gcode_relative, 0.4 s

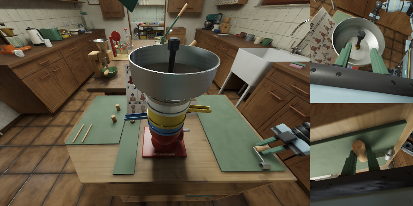R 415 -483 826, -1 57 -82, -100 -1 0, 24. L 451 43 1299, 13 -77 -63, -98 -17 1, 44. Base. Head 0 42. Camera 208 0 1287, 74 0 -67, 0 -100 0

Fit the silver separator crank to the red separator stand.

T1 G91 G1 X1.1 Y2.0 Z11.0 A0.0 B0.0 C0.0 S0.3
